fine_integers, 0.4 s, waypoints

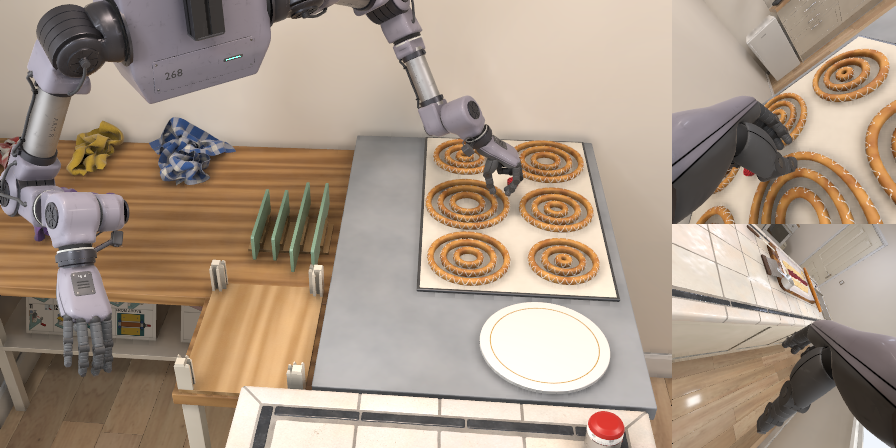R 360 -379 252, 0 -29 -96, 100 0 0, 96, tips 15 -12 123, 26 105 124, 5 106 125, -16 106 122, -40 102 103. L 205 663 89, 0 -1 -100, -57 -82 1, 19, tips 15 -29 125, 22 -64 126, 5 -64 125, -11 -40 66, -27 -38 60. Base. Camera 1481 -555 1253, -70 41 -59, 53 85 -3
36032,-37924,25210,20594,20633,-3051,9600,1502,-1211,12305,2592,10547,12442,500,10636,12531,-1611,10623,12173,-3973,10205,10317,20458,66308,8945,29937,-9274,-21,1938,1519,-2950,12456,2198,-6416,12569,500,-6361,12529,-1130,-4001,6615,-2714,-3807,5951,0,0,0

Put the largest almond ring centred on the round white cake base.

36046,-37914,25210,20594,20630,-3053,9600,1499,-1201,12307,2592,10539,12445,500,10631,12533,-1610,10615,12175,-3972,10200,10320,16857,72274,6086,30755,-6353,-37,2037,1525,-2897,12469,2227,-6381,12532,500,-6403,12544,-1130,-4006,6614,-2715,-3713,5956,4,4,-2
